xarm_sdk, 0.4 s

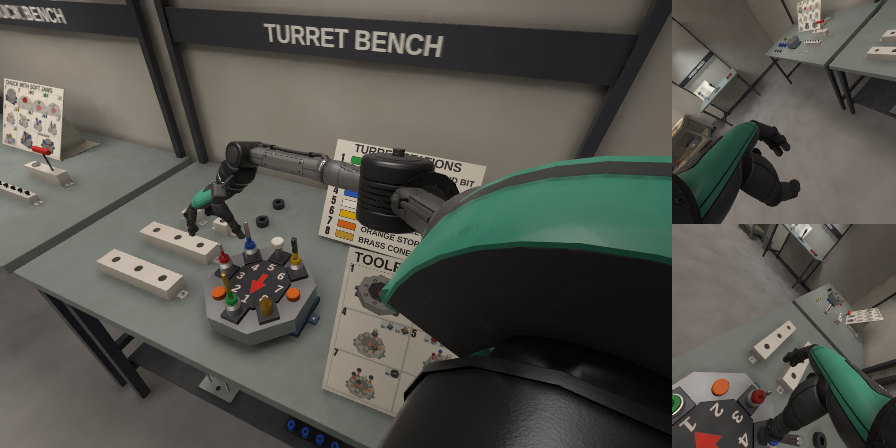R 634 -349 196, -1 -1 -100, 87 49 -1, 96, tips 15 -11 123, 23 104 125, 6 106 125, -10 40 66, -21 39 60. L 455 406 447, -1 0 -100, -100 -1 1, 43, tips 15 -17 125, 24 -76 125, 6 -76 125, -10 -41 66, -22 -39 59. Base. Head -51 38. Camera 57 -67 678, 49 -61 -62, -78 -63 0
right.set_servo_cartesian([633.6, -349.4, 196.2, -179.4, 0.2, 119.5])
right.set_gripper_position(850)
right.move_thumb(15.2, -11.4, 123.3)
right.move_index(23.3, 104.2, 124.6)
right.move_middle(5.8, 106.0, 125.3)
right.move_ring(-9.8, 40.3, 65.9)
right.move_little(-21.1, 39.4, 59.7)
left.set_servo_cartesian([455.3, 406.4, 447.4, 179.4, 0.2, -89.4])
left.set_gripper_position(384)
left.move_thumb(15.3, -17.4, 124.5)
left.move_index(23.7, -75.8, 125.4)
left.move_middle(6.4, -75.7, 125.4)
left.move_ring(-10.1, -40.6, 66.3)
left.move_little(-21.5, -38.5, 59.5)
base.move(0.0, 0.0, 0.0)
head.move(-51.2, 38.1)

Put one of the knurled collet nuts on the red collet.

right.set_servo_cartesian([591.0, -423.4, 229.2, -179.5, 0.4, 111.4])
right.set_gripper_position(570)
right.move_thumb(15.4, 8.1, 124.3)
right.move_index(23.2, 81.6, 125.4)
right.move_middle(6.8, 85.9, 125.3)
right.move_ring(-9.8, 40.2, 65.9)
right.move_little(-21.6, 39.3, 59.0)
left.set_servo_cartesian([454.8, 406.1, 447.8, 179.5, 0.2, -89.4])
left.move_middle(6.3, -76.1, 125.2)
left.move_ring(-10.2, -40.7, 66.1)
left.move_little(-21.0, -38.6, 59.2)
base.move(-0.1, 0.0, 0.0)
